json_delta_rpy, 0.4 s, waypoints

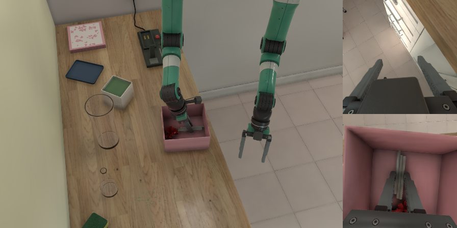R 255 -65 929, -10 33 -94, 96 29 0, 19. L 330 200 908, 48 0 -88, 0 -100 0, 80. Base. Camera 1089 37 2134, -59 -13 -80, -21 98 0

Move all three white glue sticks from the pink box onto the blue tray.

{"right": {"position": {"x": -2.4, "y": -1.1, "z": 5.0}, "grip": 0.00}, "base": {"forward": 0.0, "left": 0.1, "turn_left": 0.0}}
